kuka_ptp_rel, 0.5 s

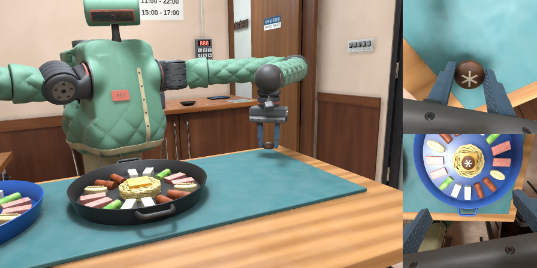R joints 154 87 -128 117 -75 111 -148, 535 -569 291, 0 0 -100, 0 -100 0, 110. L joints 92 58 -93 122 90 -88 5, 648 242 53, 0 -1 -100, -86 -50 0, 38. Torso joints 573. Base. Camera 1332 -498 313, -80 56 -22, 58 81 -5

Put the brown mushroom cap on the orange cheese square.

R: PTP_REL {A1 0.03, A2 -0.17, A3 0.04, A4 -0.18, A5 0.13, A6 0.04, A7 -0.04}
L: PTP_REL {A1 2.53, A2 -7.19, A3 1.46, A4 -0.86, A5 3.17, A6 -1.87, A7 6.96}
L: GRIP(36.8)
SET_torso({t1 -2.0})
